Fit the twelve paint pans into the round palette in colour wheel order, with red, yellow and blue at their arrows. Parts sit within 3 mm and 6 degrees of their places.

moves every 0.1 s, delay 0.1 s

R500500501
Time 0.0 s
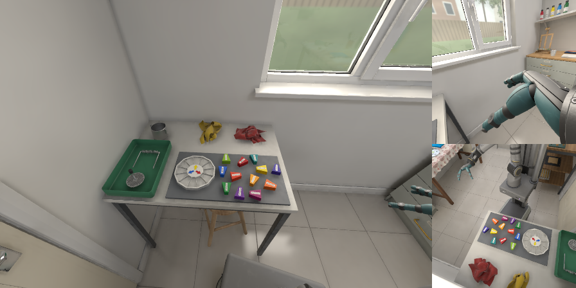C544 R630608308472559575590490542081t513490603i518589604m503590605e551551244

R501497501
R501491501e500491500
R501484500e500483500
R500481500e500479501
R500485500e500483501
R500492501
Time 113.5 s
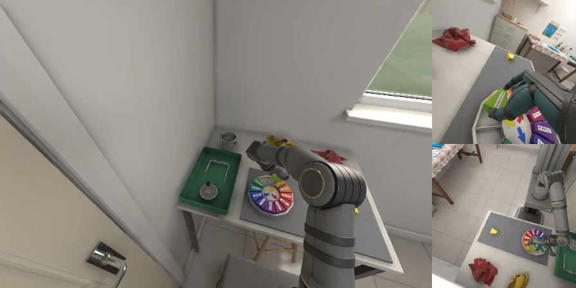C543 R568655362522594527578500438030t513509605i512566605m505538552e554573299

R478504503500536500500
R478504503500535500500
R480504503500533500500
R483503502500529500500
R486503502500524500500t500517498
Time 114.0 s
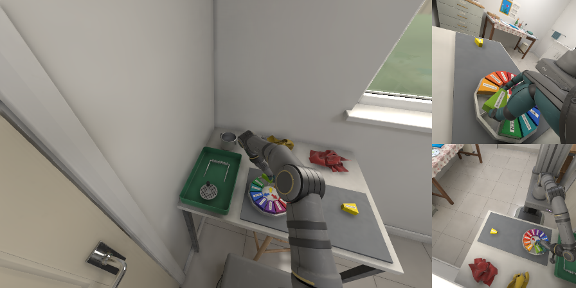C543 R559657363532594513538500407030t513509605i512566605m505538552e548589308

R491501501500516500500
R495501501500509500500
R498500501500504500500
R500500500500502500500
hold
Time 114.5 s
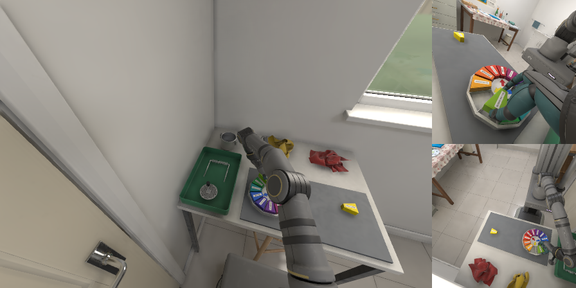C543 R556658364534594507523499403030t512509605i512566605m505538552e546596311

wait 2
R500499500
hold
R501501500
R501503500500501500500
R502505500500502500500
R501506500
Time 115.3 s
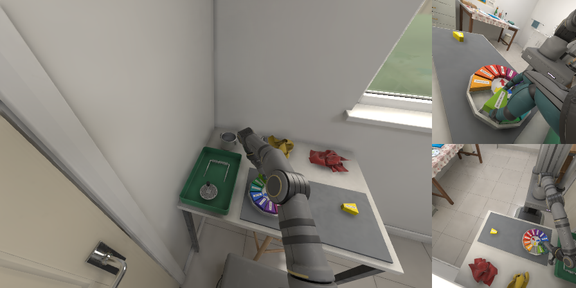C543 R556659364534594507522499402030t512509605i512566605m505538552e546597311

R501506500
R501507500
R501506500
R501506500
R501506499
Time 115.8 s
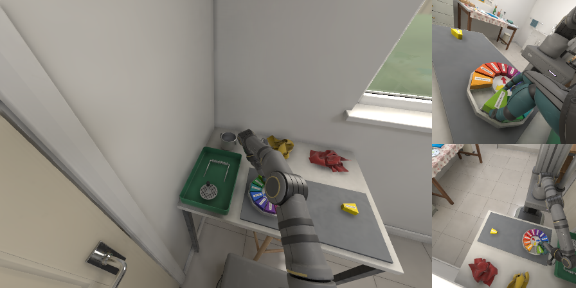C543 R556662364534594507521499402030t512509605i512566605m505538552e546599311

R500507499
R500507499
R500506500
R501503500
R501501500
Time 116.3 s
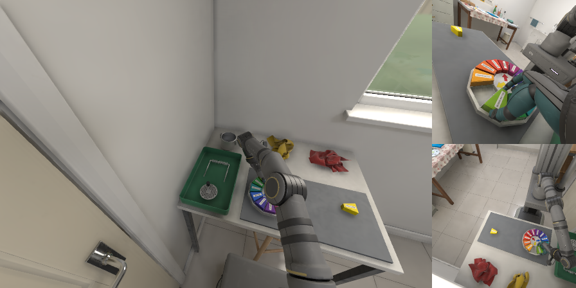C543 R556665364534594507521499402030t512509605i512566605m505538552e546601312

hold
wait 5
R501500499t501510499i501491499
Rt500502500i500498500
Rt500499500i500501500
R501500500t500499500i500501500
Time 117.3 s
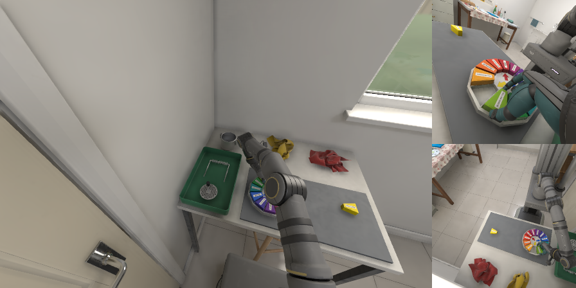C543 R556665363534594507521499402032t511508604i512568605m505538552e546601312

Rt500498500i500502500
Rt500498500i500502500
Rt500495500i500506500m500499503
Rt501497500m500500505
Rm500500505
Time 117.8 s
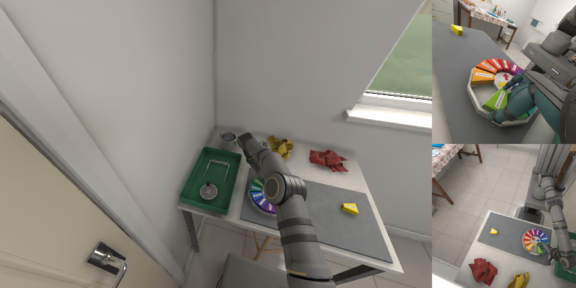C543 R556665364534594507521499402039t512504605i512573605m505537555e546601312

R501496500t501500500m500500505
R501490500m500500504
R503485498500499500500m500499504
R507483496500498499500
R515486492501494498500
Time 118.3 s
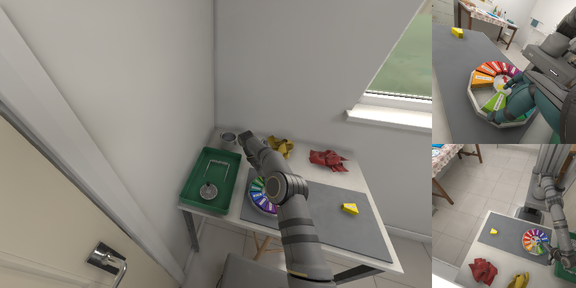C543 R557661363534594507522499402039t513504605i512575605m505536562e547597311

R525489488501490497500
R537492482501486496500
R547493476502483495500
R554493472503480494500
R558493470503478494500
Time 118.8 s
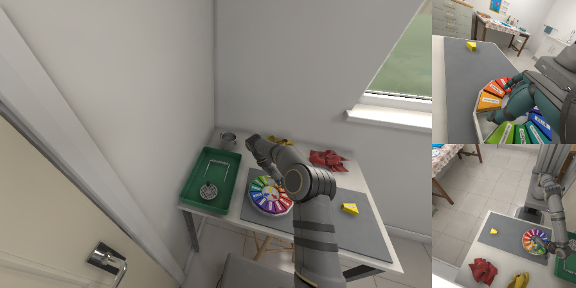C543 R573657356538591518542500409039t513504605i512575605m505536562e555579303

R561494469503477494500
R561495468504476494500
R562496468504476494500
R562498468505477494500
R561500469505477495500
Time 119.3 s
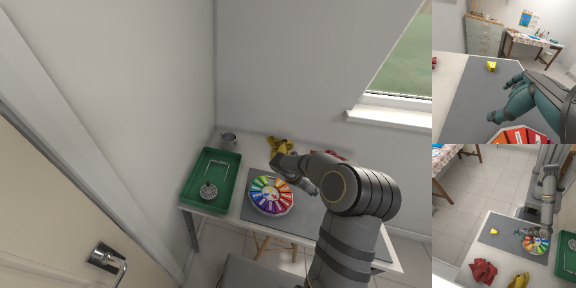C543 R600655344537585537571500429039t513504605i512575605m505536562e561563286

R559501469505478495500
R554502472505479496500
R548503475505481497500
R543503478504483498500
R539502480504485498500
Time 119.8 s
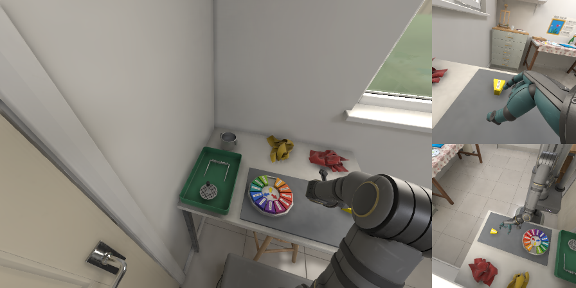C543 R623656332528580553589500454039t513504605i512575605m505536562e565557276

R535502482504487498500
R531503484504488499500
R526503487503490499500
R522502490502491499500
R516501493501494499500
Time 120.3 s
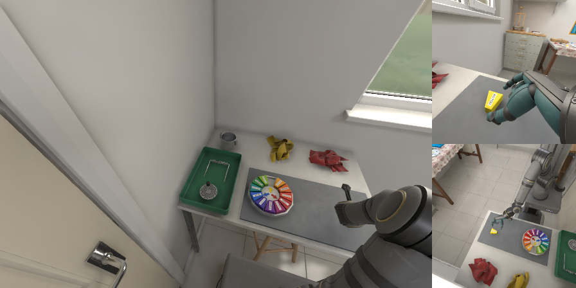C543 R636657326519577561595500470039t513504605i512575605m505536562e571558271

R510500496501496499500
R505500498
hold
R501500500500499500500
hold
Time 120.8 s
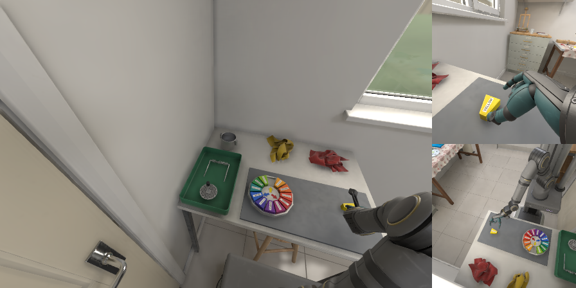C543 R638657325517576563596500473039t513504605i512575605m505536562e573558270

hold
hold
R503508509i500499500
R505516517t500502500i500498500
R505522520t500504500i500495500
R504521516t500501500i500497500
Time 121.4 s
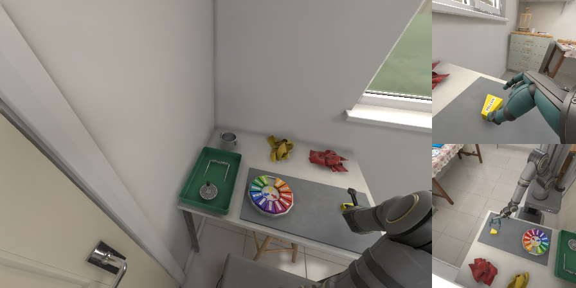C542 R638660331517576563597500474038t513504605i512573605m505536562e576562277

R502518509
R501514504t500505500i501494500m500500499
R500509501t500501500i500497500m500501500
R500505500t500506500i500495500
Rt500502500m500500501
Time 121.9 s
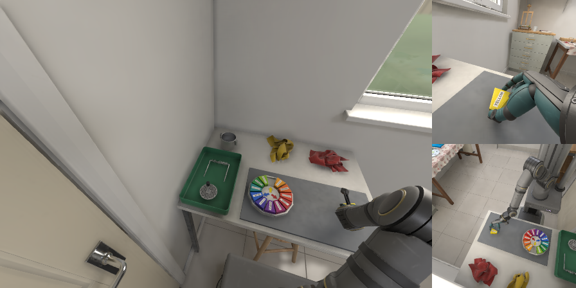C543 R640667331517576563597500474033t513507605i513568605m505537562e580566277

Rt500508500i501491500m500500499
Rt500514499i501486498m500500497
R500501501t500515499i501485498
Rt500516498i501484497m500500497
R500500501m500500497
R500493500
R500484500m500500497
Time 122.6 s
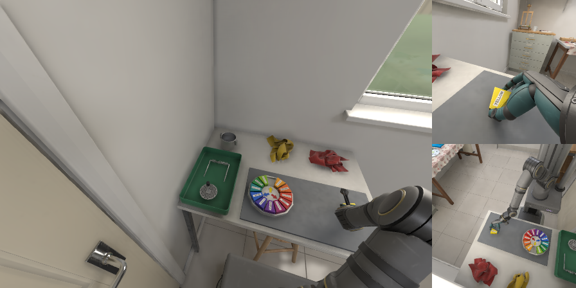C543 R640667331517576563597500474030t513509605i512566605m505537557e580566277

R499474501500499500500
R497470502500497500500
R489475505500493500500m500500498
R480484509500487500500
R468491515500480500500
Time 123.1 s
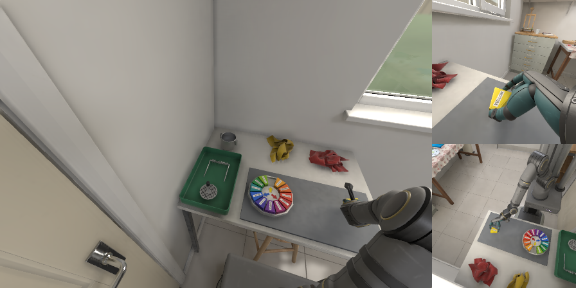C543 R636657333512576564598500481030t512509605i512566605m505537554e574559272

R459494519500474500500
R452495522500470500500
R449495523500468500500
R447496525500467501500
R446498526500466501500
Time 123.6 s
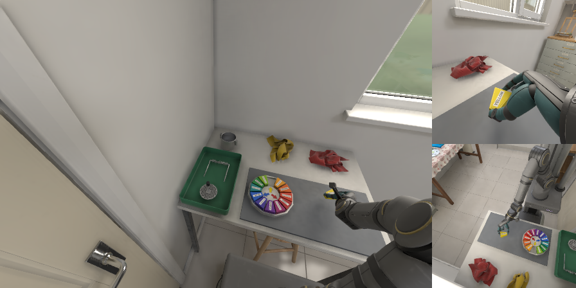C543 R615654342485576563597500524030t512509605i512566605m505537554e574557266

R446499526500465501500
R445501526501465500500
R445502527501465500500
R445503528501465501500
R447504527500467501500
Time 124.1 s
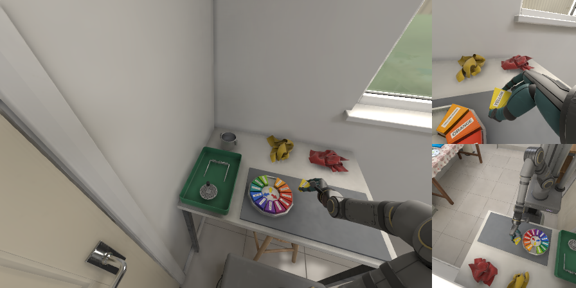C543 R590655353455576547572500569030t512509605i512566605m505537554e582561263

R450505525500469501500
R455505522501472500500
R462504520501475500500e559577482
R471501517501480500500e549579485
R477500514501485501500e533568492
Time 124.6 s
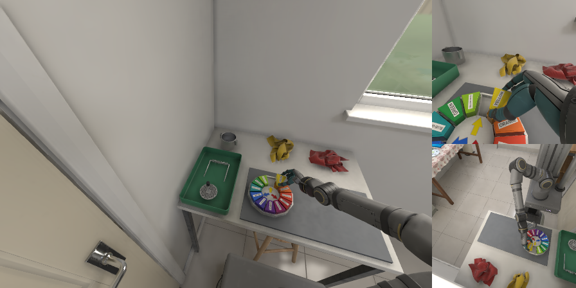C543 R571658362440576525539500592030t512509605i512566605m505537554e604585258

R484500509501490501500
R489501505501494501500
hold
R497500501500498500500
R499500501
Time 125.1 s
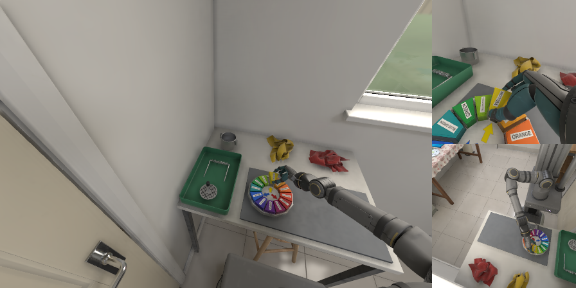C543 R566658364438576520529500596030t512509605i512566605m505537554e608597258

hold
hold
R500500500
R500502501
R500505501
R500506501
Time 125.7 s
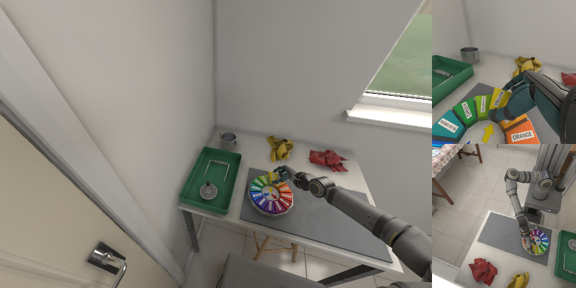C543 R566658364438576519529500596030t512509605i512566605m505537554e608598258

R500507500
R500507500
R500507500
R500507500
R500507500
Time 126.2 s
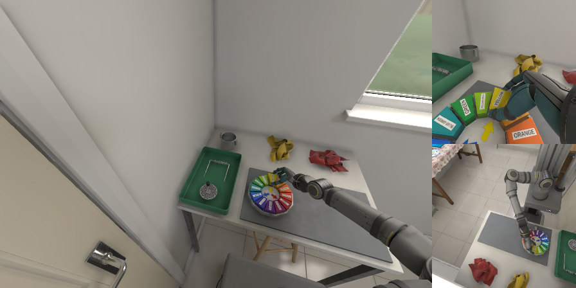C543 R566662364438576519529500596030t512509605i512566605m505537554e608598259

R500507500
R500507500
R500506500
R500504500
hold
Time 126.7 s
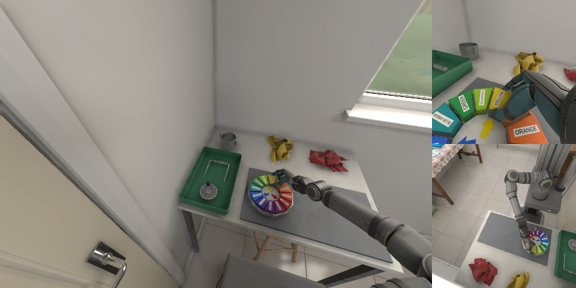C543 R566664364438576519529500596030t512509605i512566605m505537554e608599260

R500501500
hold
Rt499516498m500501499
Rt499514498i502487498
Rt500506500i501494500
R500501501t501500500i500501500m500499501
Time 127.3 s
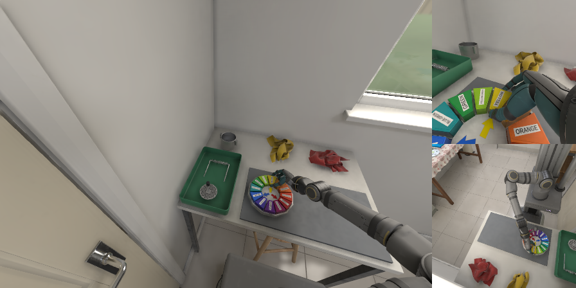C543 R566665364438576519529500596031t511509604i513566605m505538553e608599260

Rt501499500
Rt501498500i500502500
Rt500498500i500502500
Rt500496500i500505500
Rt500496500i500506500m500500504
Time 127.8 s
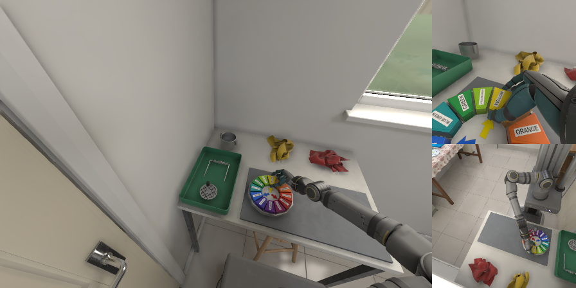C543 R566665364438576519529500596036t512505605i512570605m505537554e608599261

Rt500498500m500500505
R501496500t500497500i500505500m500499506
R500491500t500492500i500509500m500500505
R502485498t500491500i500510500
R505480494500502500500
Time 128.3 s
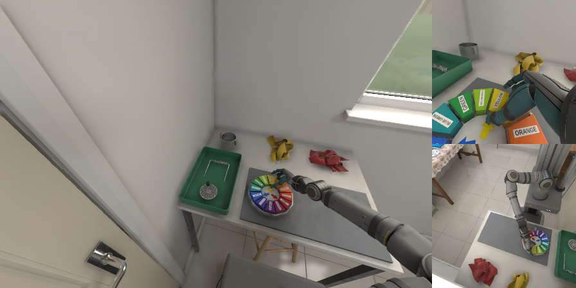C543 R566663364438576519529500596051t512496605i512583605m505536561e608598260

R512477487500505500500
R520475478500509499500e494471471
R527475470500512499500e490465462
R532473464499514499500
R533472462499515499500
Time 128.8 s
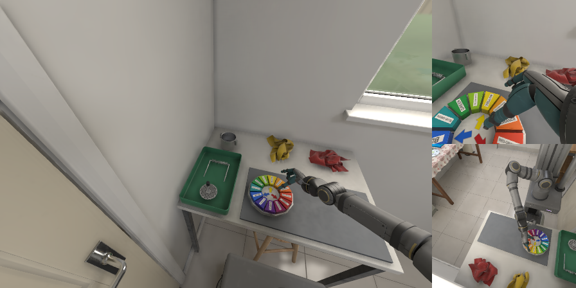C543 R575652355442577527542499591055t512493604i512585605m505537562e605586247

R533472462499515499500
R530475465499513499500m500500501
R526479471499511500500
R519484479499508500500
R512490487500505500500
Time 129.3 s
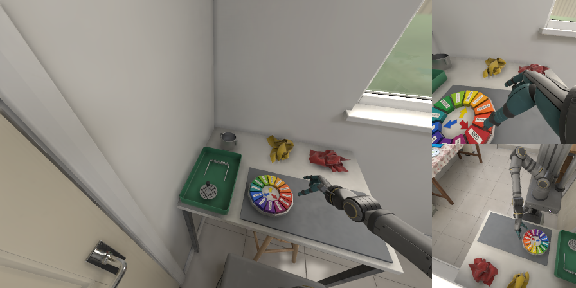C542 R586641344449578537558500581055t512493604i512585605m505537563e596577232

R507494493500503500500
hold
R502499499
hold
hold
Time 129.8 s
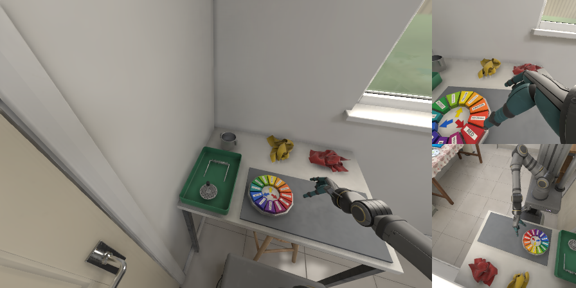C543 R589640339450578538560500580055t512493604i512585605m505537563e595577226

hold
hold
hold
R500500501
R499500501
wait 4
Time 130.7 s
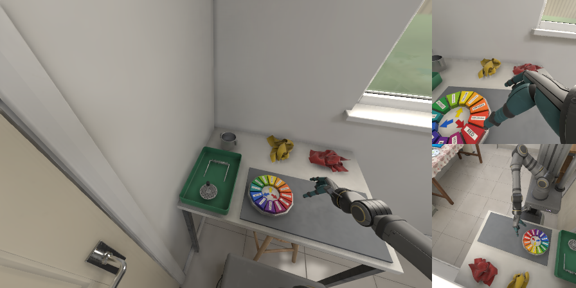C543 R589640339450578538560500580055t512493604i512585605m505537563e595577226

hold
hold
hold
hold
hold
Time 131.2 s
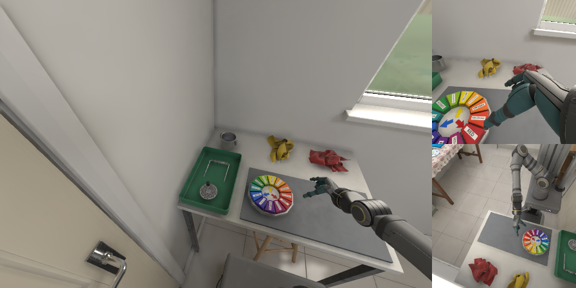C543 R589640339450578538560500580055t512493604i512585605m505537563e595577226

hold
hold
hold
hold
hold
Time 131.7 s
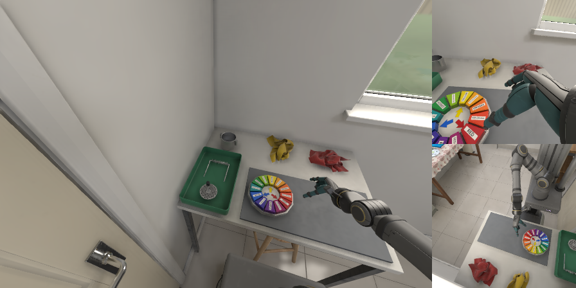C543 R589640339450578538560500580055t512493604i512585605m505537563e595577226

done
